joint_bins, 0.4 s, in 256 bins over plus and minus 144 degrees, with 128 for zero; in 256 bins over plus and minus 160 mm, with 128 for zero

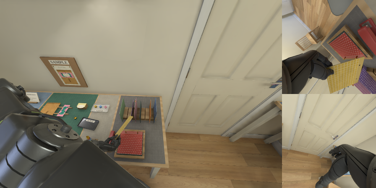R joints 30 115 -8 116 107 -66 22, 403 -400 543, 0 0 -100, 100 0 0, 81, tips 13 -10 103, 18 89 104, 3 90 105, -11 90 102, -24 88 86. L joints 25 90 -112 131 -88 -46 24, 250 282 157, 97 9 -25, 4 87 49, 0, tips 13 -36 103, 20 -44 105, 5 -44 104, -8 -36 47, -19 -35 43. Torso joints 867. Base. Head 33 46. Camera 119 43 738, 58 38 -72, 54 -84 0

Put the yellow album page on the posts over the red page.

128 128 128 128 128 128 128 255 128 128 128 128 128 128 128 128 128 128 128 128 128 128 128 127 126 128 127 135 132 101 0 128 128 128 128 128 128 128 128 128 128 128 128 128 128 128 128 128 128 128 128 128
